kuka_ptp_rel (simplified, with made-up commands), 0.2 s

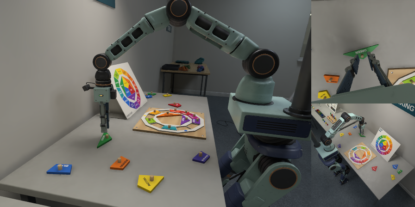R joints 0 56 13 75 -14 51 3, 631 73 65, 0 -1 -100, 23 -97 0, 32. Torso joints 375. Base. Camera 260 827 427, 18 -94 -29, -98 -20 4

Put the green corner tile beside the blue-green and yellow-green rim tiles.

PTP_REL {A1 -0.41, A2 0.45, A3 -0.37, A4 -0.85, A5 0.55, A6 0.38, A7 -0.72}
